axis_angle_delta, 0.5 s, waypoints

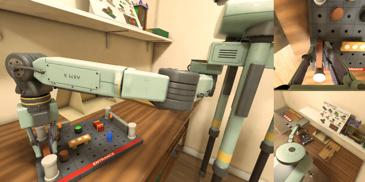R 630 489 64, 0 0 -100, -38 -92 0, 24. Base. Camera 254 662 355, 41 -87 -28, -90 -44 6

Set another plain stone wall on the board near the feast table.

position: 0.0 -0.2 2.2; rotation: 0.59 -0.80 0.08 0.1
base: 0.0 0.0 0.0
